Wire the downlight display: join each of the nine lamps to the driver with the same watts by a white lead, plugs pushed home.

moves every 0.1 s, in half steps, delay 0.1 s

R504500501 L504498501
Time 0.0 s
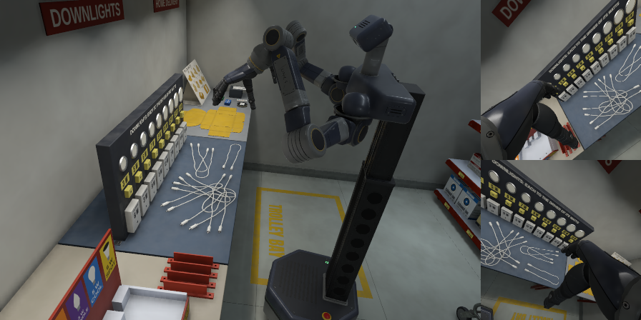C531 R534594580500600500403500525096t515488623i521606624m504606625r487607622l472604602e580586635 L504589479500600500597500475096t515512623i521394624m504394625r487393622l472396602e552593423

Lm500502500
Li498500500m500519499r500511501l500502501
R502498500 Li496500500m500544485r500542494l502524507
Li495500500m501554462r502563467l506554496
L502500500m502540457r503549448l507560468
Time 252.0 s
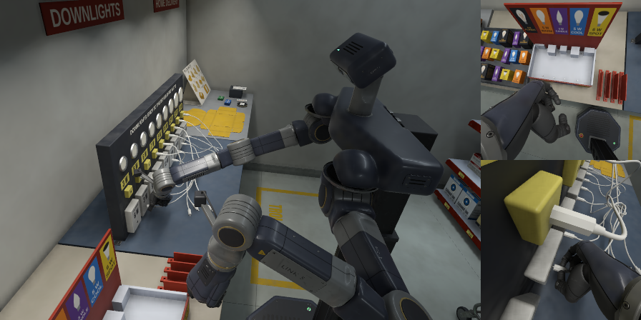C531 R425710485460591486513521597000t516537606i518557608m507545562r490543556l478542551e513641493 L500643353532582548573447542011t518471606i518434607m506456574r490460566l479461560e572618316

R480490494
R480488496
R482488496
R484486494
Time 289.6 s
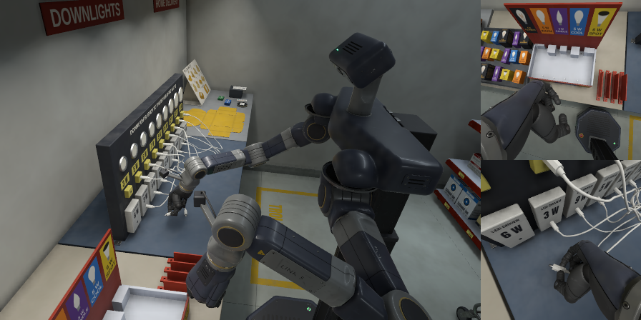C531 R449705469483584449462542582000t517536606i519557607m507545562r490543556l478542551e530659519 L500644353532582548573447542011t518471606i518434607m506456574r490460566l479461560e572618316

R482504482490536504500
R482504480490538504500e480492470
R482504480490538504500
R480502480492538504500
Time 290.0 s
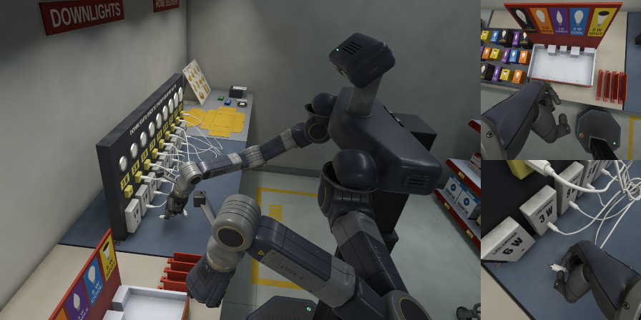C531 R444706464466580450485548587000t517536606i519557607m507545562r490543556l478542551e527658513 L500644353532582548573447542011t518471606i518434607m506456574r490460566l479461560e572618316

R478504482492534504500
R472506484494530504500
R466510490496522502500
R462512494496514502500
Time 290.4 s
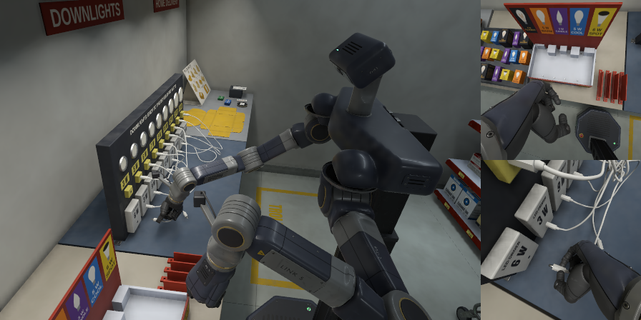C531 R437707461453576456504552585000t517536606i519557607m507545562r490543556l478542551e523655504 L500643353532582548573447542011t518471606i518434607m506456574r490460566l479461560e572618315

R466512498
R474510500
R484504500
hold
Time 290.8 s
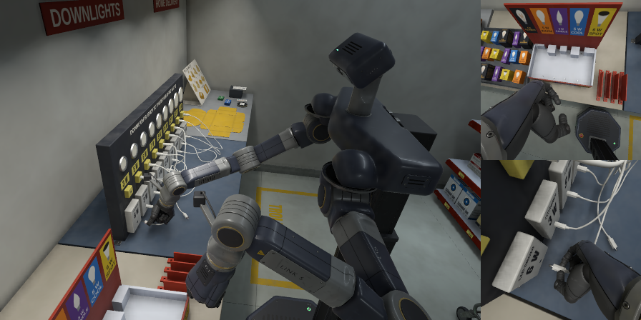C531 R430710460451576457507553584000t517536606i519557607m507545562r490543556l478542551e520652499 L500644353532582548573447542011t518471606i518434607m506456574r490460566l479461560e572618315

hold
hold
hold
R498498504500502496500t505527480i507474480
R492498506500502492500
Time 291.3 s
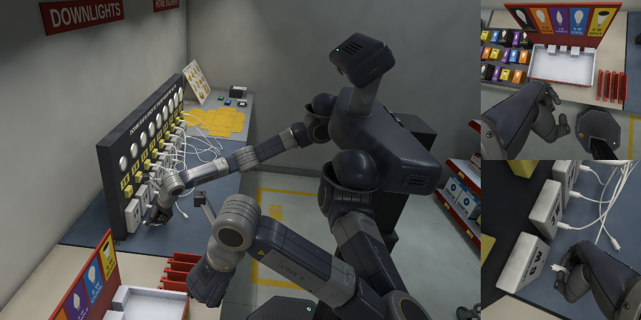C531 R430710460451576457507553584000t517536606i519557607m507545562r490543556l478542551e519651498 L500643353532582548573447542011t518471606i518434607m506456574r490460566l479461560e572618315

R490498506500500490500
R492498504498500490500
R492496504
R492496502
